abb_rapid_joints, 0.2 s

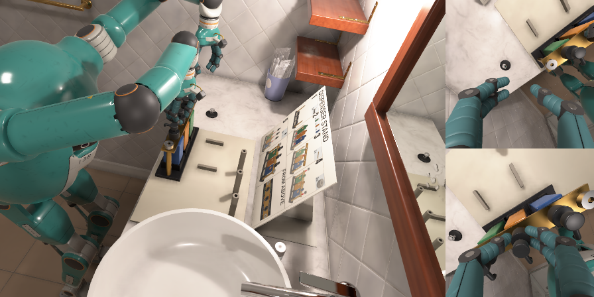R joints 133 24 -78 87 -69 89 30, 389 123 156, -1 -1 -100, -46 -89 1, 23, tips 0 -21 144, 12 17 146, -12 22 147. L joints 134 97 -86 113 -64 100 -84, 413 320 227, 1 -1 -100, -64 -77 0, 34, tips 0 26 145, 12 -25 147, -12 -25 146. Torso joints 414. Base. Camera 583 -647 773, -5 73 -68, 98 18 12
T_ROB_R: MoveAbsJ [133.2,23.7,-78.4,87.1,-68.9,88.6,29.7], vmax, fine, tool0;
T_ROB_R: g_MoveTo 22.9;
T_ROB_R: Set_thumb [0.0,-21.0,144.3];
T_ROB_R: Set_index [11.5,16.5,145.5];
T_ROB_R: Set_middle [-11.5,21.7,146.6];
T_ROB_L: MoveAbsJ [133.6,96.9,-86.0,112.8,-63.9,99.9,-84.2], vmax, fine, tool0;
T_ROB_L: g_MoveTo 33.9;
T_ROB_L: Set_thumb [0.0,26.2,145.2];
T_ROB_L: Set_index [11.5,-24.9,147.0];
T_ROB_L: Set_middle [-11.5,-24.9,146.1];
Set_torso [413.5];
Set_base [0.0,0.0,0.0];

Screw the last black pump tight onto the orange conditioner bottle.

T_ROB_R: MoveAbsJ [133.3,23.6,-78.5,87.2,-68.9,88.5,29.8], vmax, fine, tool0;
T_ROB_R: g_MoveTo 27.5;
T_ROB_R: Set_thumb [0.0,-23.9,144.3];
T_ROB_R: Set_index [11.5,19.5,145.5];
T_ROB_R: Set_middle [-11.5,24.7,146.6];
T_ROB_L: g_MoveTo 33.8;
T_ROB_L: Set_thumb [0.0,25.7,145.1];
T_ROB_L: Set_index [11.5,-24.5,146.9];
T_ROB_L: Set_middle [-11.5,-24.6,146.0];
Set_base [0.0,0.2,0.0];
